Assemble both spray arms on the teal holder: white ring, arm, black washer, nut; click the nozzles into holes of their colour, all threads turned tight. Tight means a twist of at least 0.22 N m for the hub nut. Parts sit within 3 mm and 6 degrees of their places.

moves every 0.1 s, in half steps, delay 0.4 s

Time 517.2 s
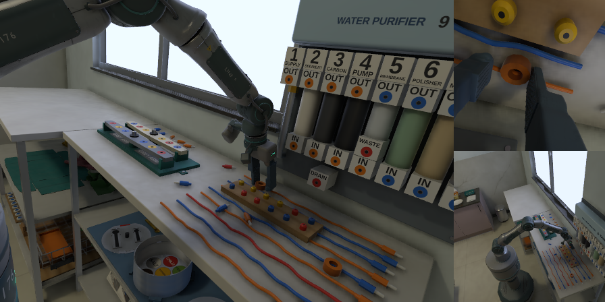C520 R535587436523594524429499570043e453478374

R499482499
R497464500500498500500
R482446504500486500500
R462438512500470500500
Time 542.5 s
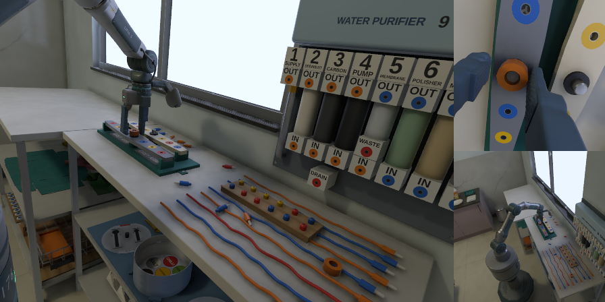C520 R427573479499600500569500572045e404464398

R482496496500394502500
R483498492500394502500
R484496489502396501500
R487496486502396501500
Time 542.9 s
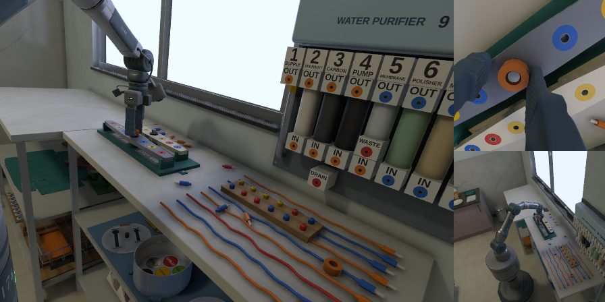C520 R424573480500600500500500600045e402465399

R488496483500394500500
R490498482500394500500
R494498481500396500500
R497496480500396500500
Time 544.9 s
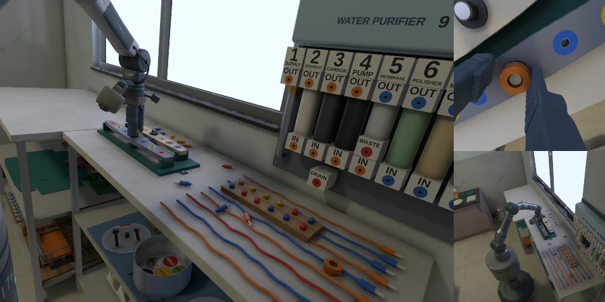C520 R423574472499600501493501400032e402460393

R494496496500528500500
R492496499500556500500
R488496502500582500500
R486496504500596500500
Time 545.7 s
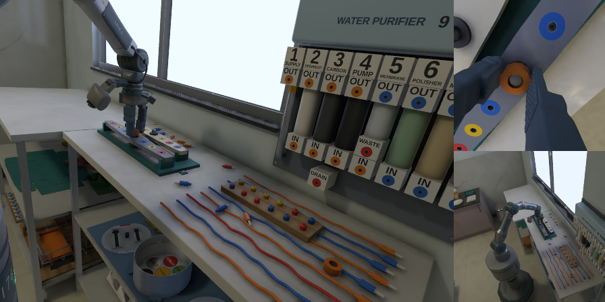C520 R421574472500600500443500418030e401460394

R499496513502606501500
R501496515502606500500
R506496514502604500500
R508496513502604500500
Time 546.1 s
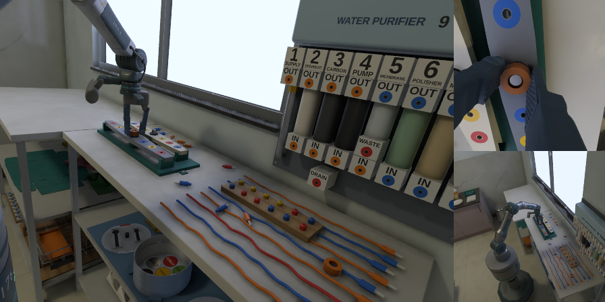C520 R420574474499600500404499470030e400461395

R511496511502604499500
R514496508502604499500
R517496506501604499500
R518496503501604498500
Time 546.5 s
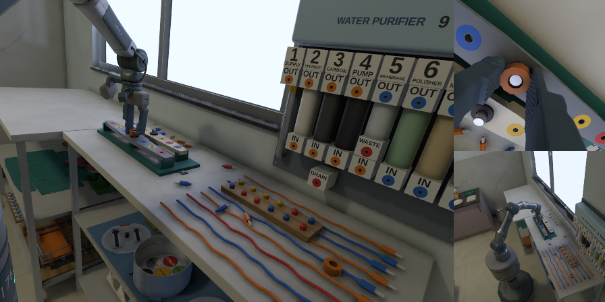C520 R420574477499600500415499553030e400463397

R518496500501604498500
R519496497501602498500
R519496493500594498500
R515496492500584498500
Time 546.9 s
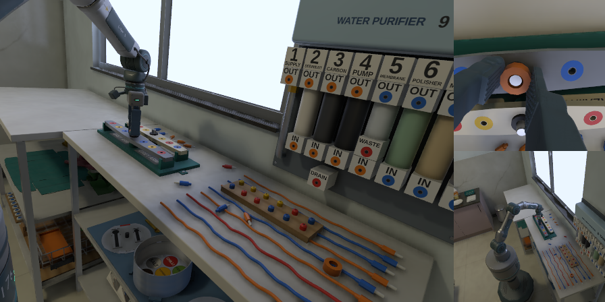C520 R422574479498600500466499594030e401464398

R512496492499564498500
R511496491499548498500
R508496490499540498500
R509496491499540498500
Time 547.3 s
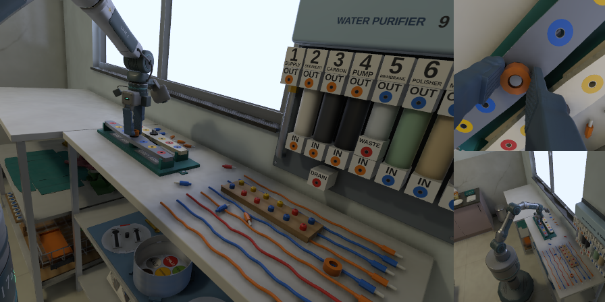C520 R424574480499600501535500594030e402464398

R508496491500540500500
R507496490500538500500
R505496491499526499500
hold
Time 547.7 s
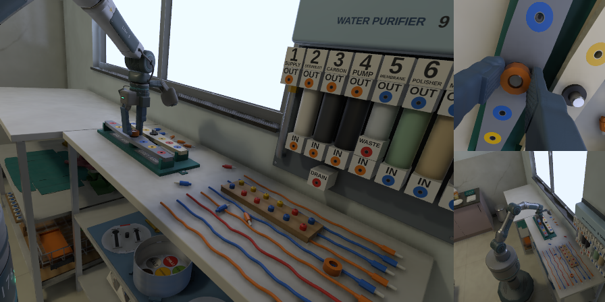C520 R425574479499600501566500575030e403464398

hold
hold
R502496494500504500513
hold
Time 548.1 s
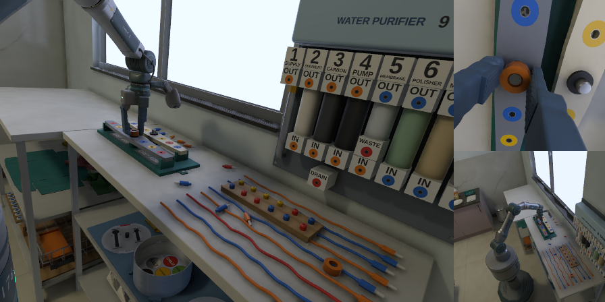C520 R426574478499600501580500561031e403464397

hold
hold
R500484497
R501460498
R515444483500498500500
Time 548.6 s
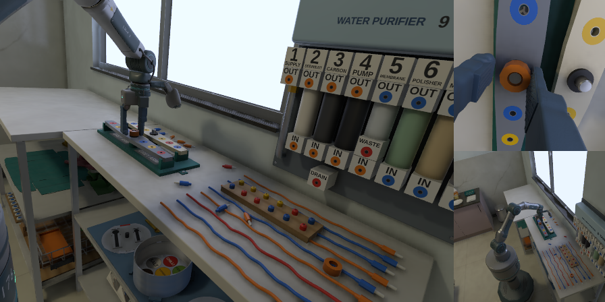C520 R427574478499600501581500559044e403464397

R539450454500494500500
R563464425500488500500
R582476409500484500500
R592484405500482500500
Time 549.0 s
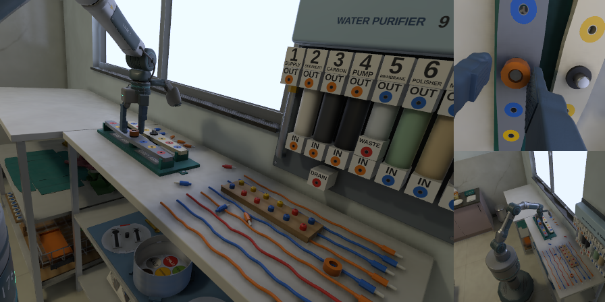C520 R427569478499600501581500559044e403461395

R598490404500480500500
R596492404499478499500
R597494405499478499500
R597496404499476499500
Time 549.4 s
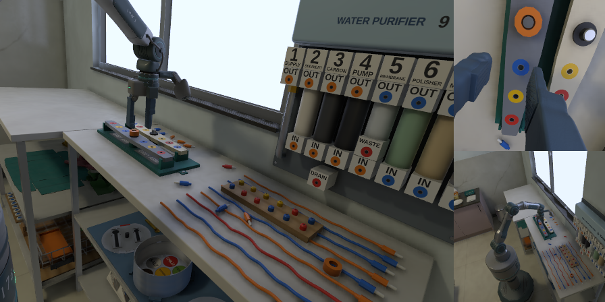C520 R439563465499600501576500565044e407455386

R598498405499474498500
R597500403499474498500
R600500405499474498500
R599500406499472498500
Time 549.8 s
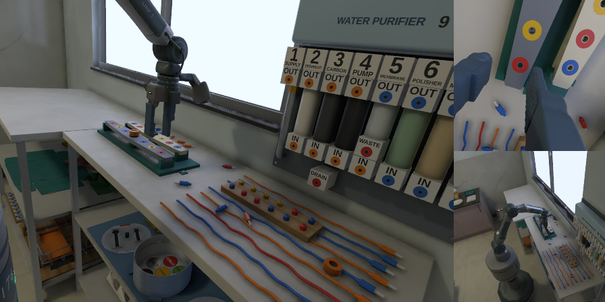C520 R462562444499600501564499577044e417450373

R599502407497472499500
R598504406497472499500
R599506406499472498500
R600506407499472498500
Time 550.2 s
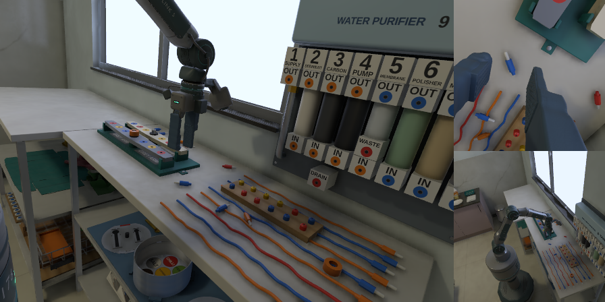C520 R483562424499600501548499588044e425450365

R598506407499472498500
R600508409499474498500
R599510409500474500500
R599512411500476498500
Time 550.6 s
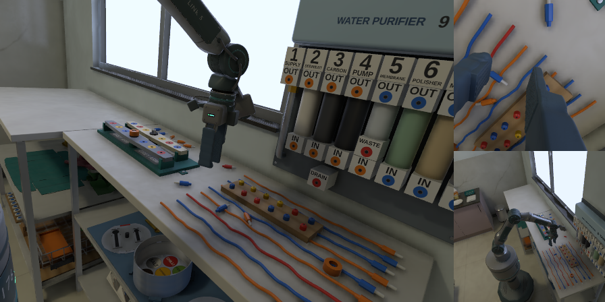C520 R503563405499600501528499596044e436453358

R598512410500478498500
R598514411498478498500
R599518413498480498500
R599522415498482498500
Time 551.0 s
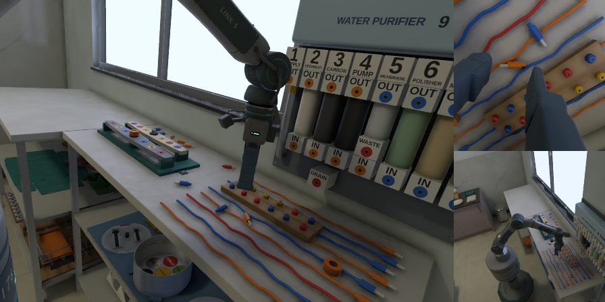C520 R522565389499600501512499599044e445458353

R598528416500484498500
R586532432500488498500
R565536455
R537528478
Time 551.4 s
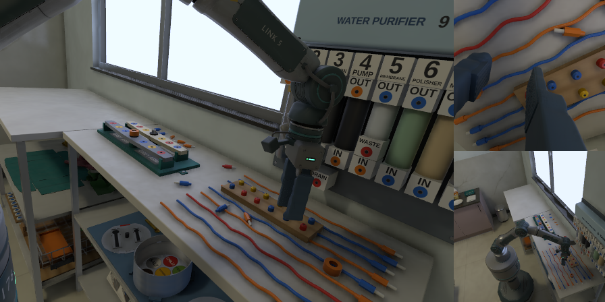C520 R543569370499600501496499600044e458469346

R513514494
hold
hold
hold
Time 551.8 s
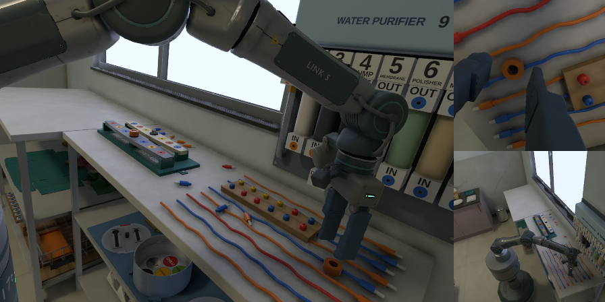C520 R563577355499600501487498599044e472489340

hold
hold
R495498505
hold
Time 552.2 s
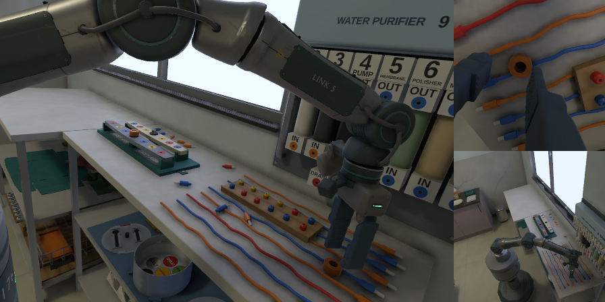C520 R564578355500600501487499599044e473489340

hold
hold
R496506501500494500500
R496518503500490500500
R495526503
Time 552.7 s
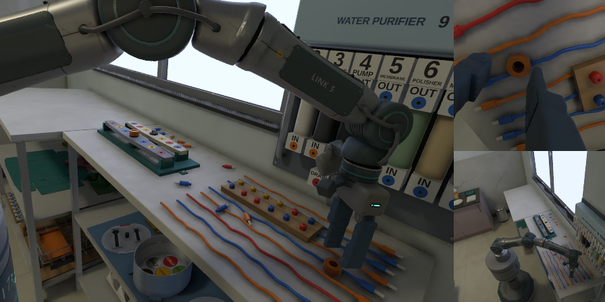C520 R563578356500600501487499599044e472489340

R496524501
R496528501
R498532502
R498524502
R498506500500500500476
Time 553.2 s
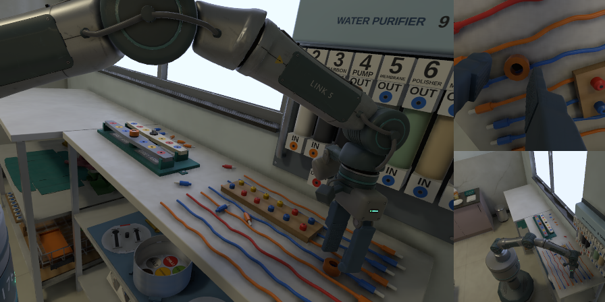C520 R563582356500600501483499599044e473490340

R496496499
hold
hold
hold
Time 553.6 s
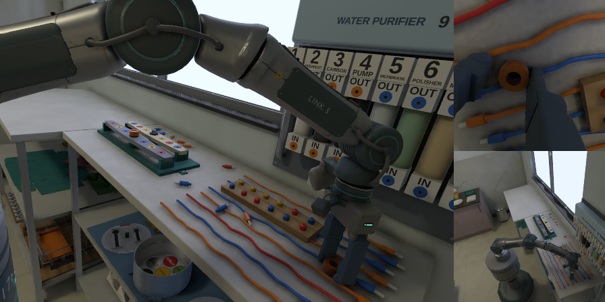C520 R563588356500600501483499599044e474493340

hold
R498494502
R498480502
R495464503500498500500
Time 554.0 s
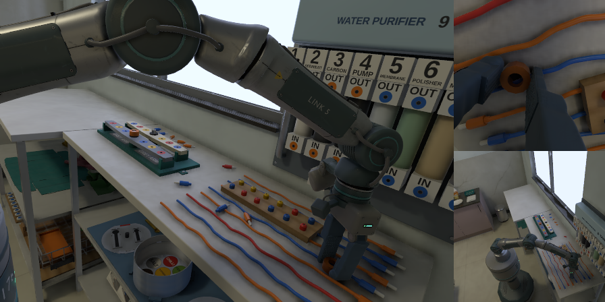C520 R563588356500600501483499599031e474493340

R481448517500486500500
R463442536500474500500
R439442565498458500500
R418452585498444499500
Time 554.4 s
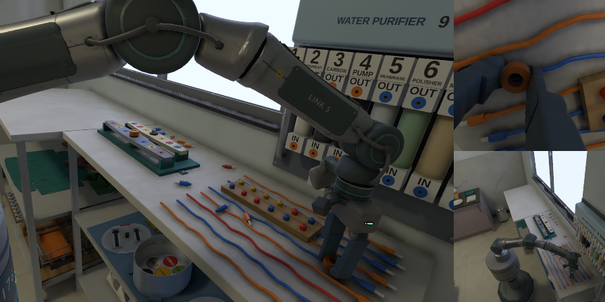C520 R563585356500600501482499598031e474491340

R408462598500432500500
R404470599501424503500
R405476600501418503500
R405480600500414503500
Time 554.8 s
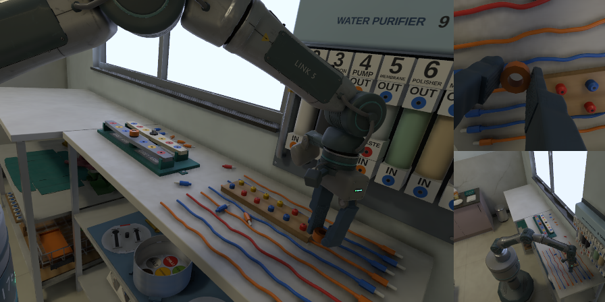C520 R554575366500600501461500592031e468482344

R406482601501408502500
R407486599501406502500
R407488597501404502500
R409488597500404502500
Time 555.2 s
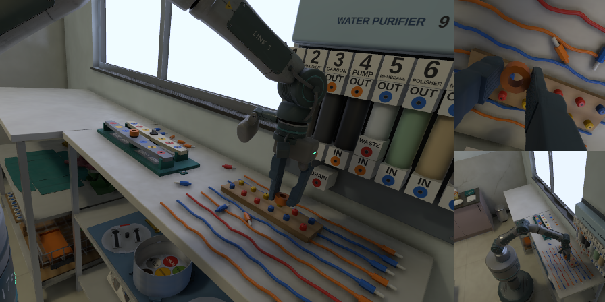C520 R535570386500600500418500557031e455468353

R412490596500402500500
R412492594500402500500
R412492591501404503500
R415492591501404503500
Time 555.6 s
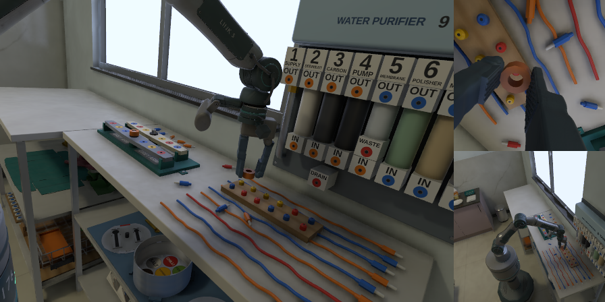C520 R516567407500600500400500491031e444461361

R413496592502402501500
R410496595500402500500
R407496597500404500500
R409496599501406502500
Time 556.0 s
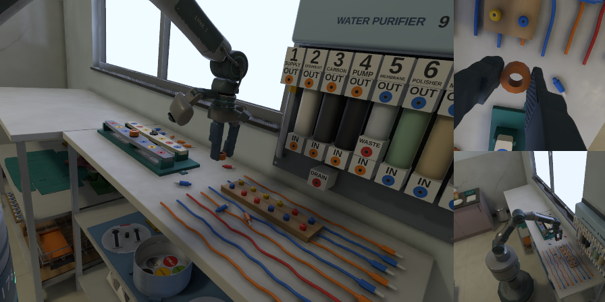C520 R498566426500600500430500429031e435458369

R408498598502408502500
R407498599502412500500
R405500598502418500500
R406500598502424501500
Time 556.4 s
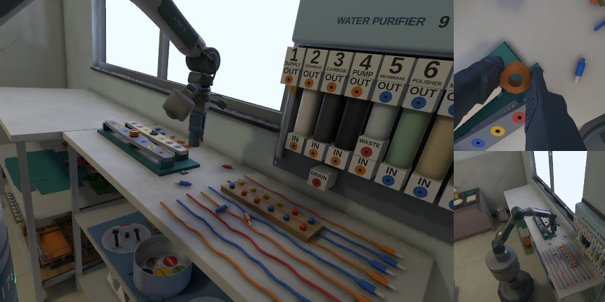C520 R479566447500600499493499400031e427459379

R409502597502430501500
R411502594502438501500
R427506576501454501500
R448506556503472500500
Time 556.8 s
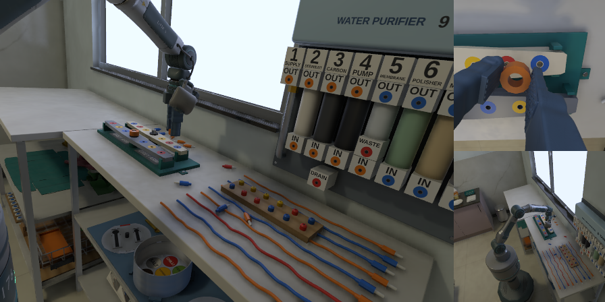C520 R457566470500600500558500419031e417465392

R473504527503486500500
hold
hold
hold
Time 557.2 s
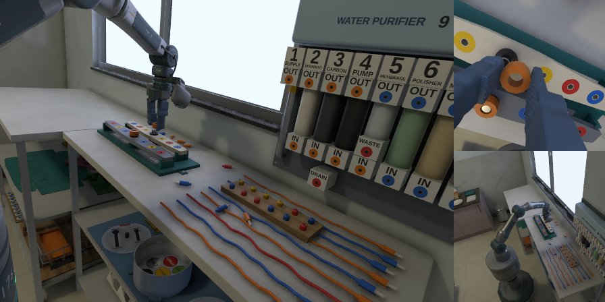C520 R441568487500600500583500444031e411473402

hold
hold
R500496496
R501496494
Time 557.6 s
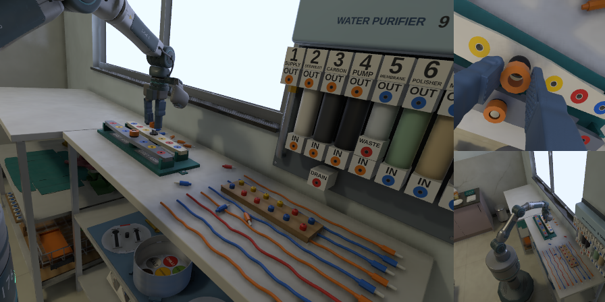C520 R440568488500600500584500446031e410473403

R501496494
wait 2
R498504497
R500512496
R500518496
R501516497
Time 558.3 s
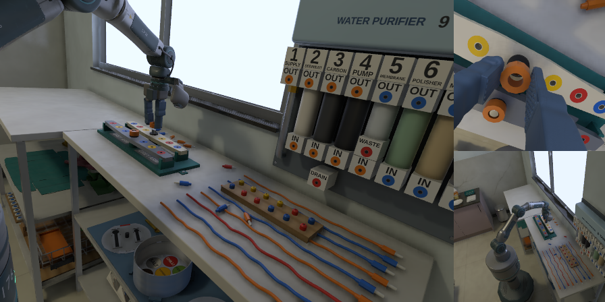C520 R441568488500600500584501446031e410473403

R498508497
hold
R500502496
hold
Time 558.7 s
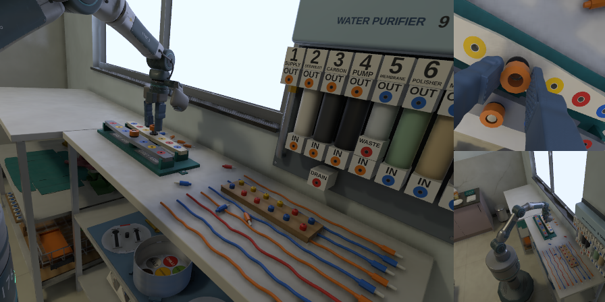C520 R440571488499600500584501446031e410474403

R500502496500504500500
R498500494500528500500
R496498491498556501500
R492498489498582501500
R489498491500598500500
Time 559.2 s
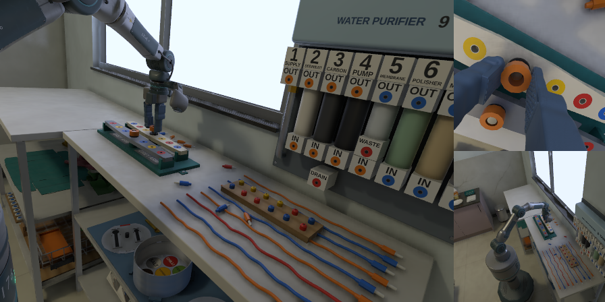C520 R440571488500600501584501445030e410474403

R488498493500606500500
R487498496500608500500
R486498498500608500500
R488498501500606500500
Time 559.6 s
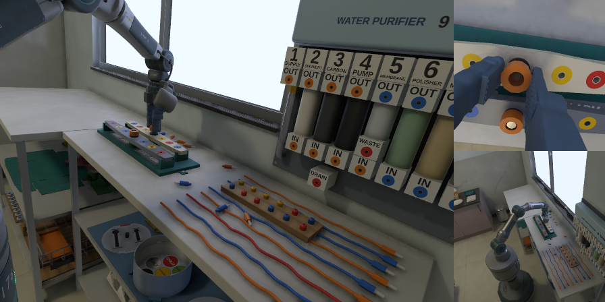C520 R439571487499600501544501410030e410472403

R489498505500606500500
R490498507503608501500
R492498511503608501500
R495498512503606500500
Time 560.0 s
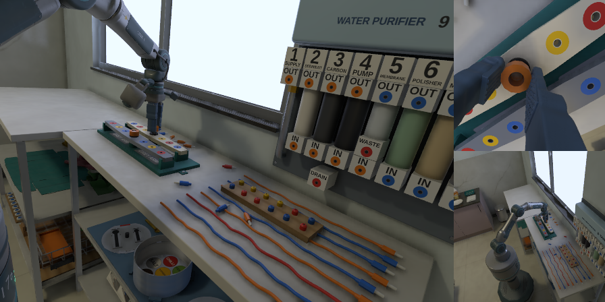C520 R436571486500600500479500402030e408472402

R497500513501606498500
R501500514503606499500
R504500514503606499500
R509500513502606498500
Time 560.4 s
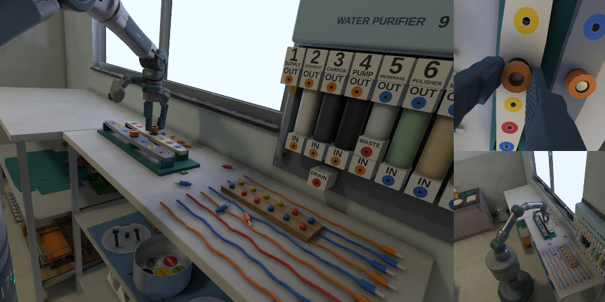C520 R434571488499600499417499444030e408473404

R511500513502608498500
R513500511504608499500
R515500508504606498500
R518500507503606498500
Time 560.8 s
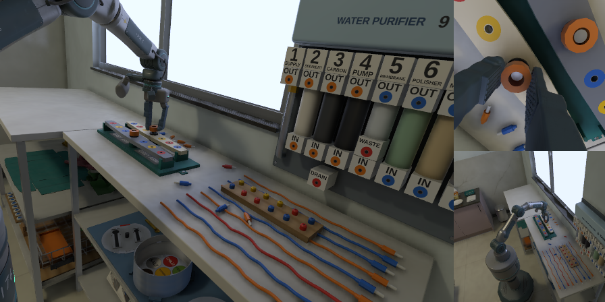C520 R433571491499600499401499517030e407475406

R519500503500606497500
R519500500499606497500
R520500497501606498500
R519502493501606496500
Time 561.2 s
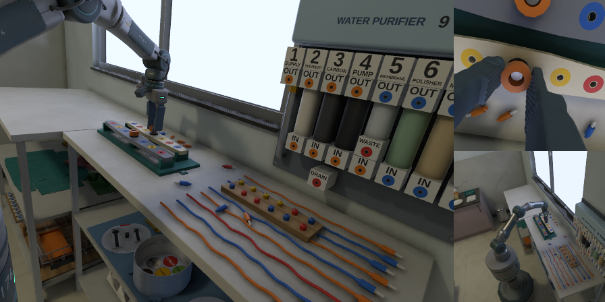C520 R435571493498600500441499581030e408478407

R520502489500606498500
R518502488500606498500
R515502485499606498500
R513502484498606497500
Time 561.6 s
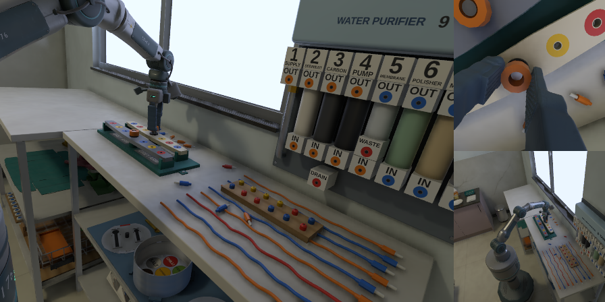C520 R438571494498600501523500597030e410479407

R510502481499606499500
R508502481498604499500
R505502483498590499500
R503502484498570500500
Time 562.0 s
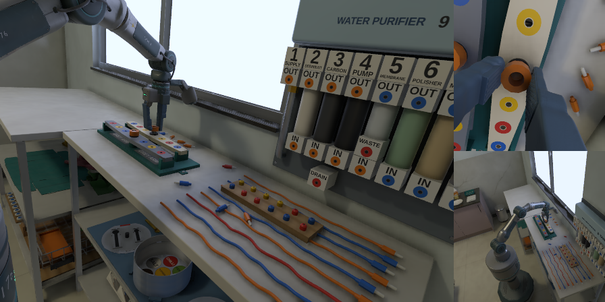C520 R440571492498600501584501555030e411478406

R503502490498540498500
R502502492
hold
hold
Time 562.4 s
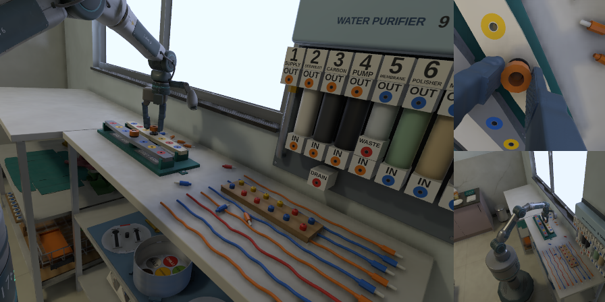C520 R441571490499600501600501499030e411476405

R501502494498500500515
hold
hold
hold
R500496498
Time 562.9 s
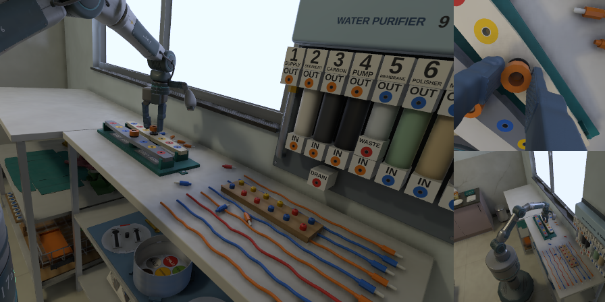C520 R441571490499600501599501488030e411476404

R502496498502494500500
R504496500500486500500
R504496502500464500500
R503498508500442500500
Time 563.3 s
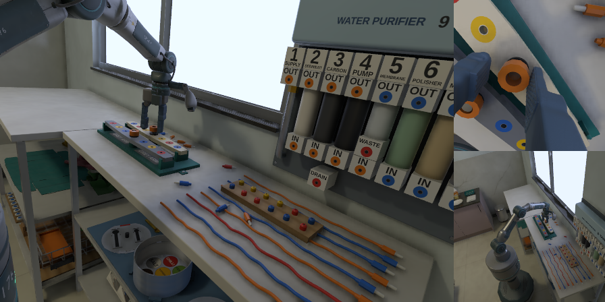C520 R441572489499600500599501488045e411476405

R500498510502418500500
R497498512500404500500
R492496512500396500500
R489496512500394500500
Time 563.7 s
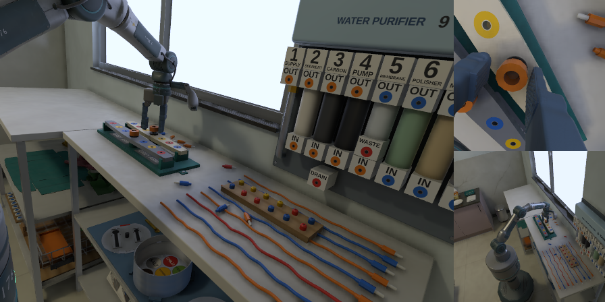C520 R442572490499600500599501512045e412477405

R485496509502394501500
R484498506501396502500
R483498503502396499500
R484498501502396499500
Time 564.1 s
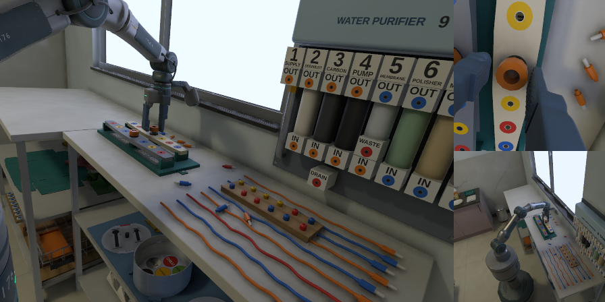C520 R441572493499600500573501568045e412479407

R483496496500394500500
R484498493500394500500
R483498492500396500500
R483496488500396500500
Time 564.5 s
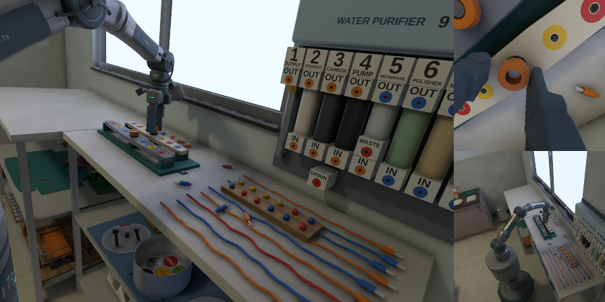C520 R438572495500600500506500600045e410480408

R486496485499394502500
R489496483499394501500
R493498481500396500500
R496496480500396500500
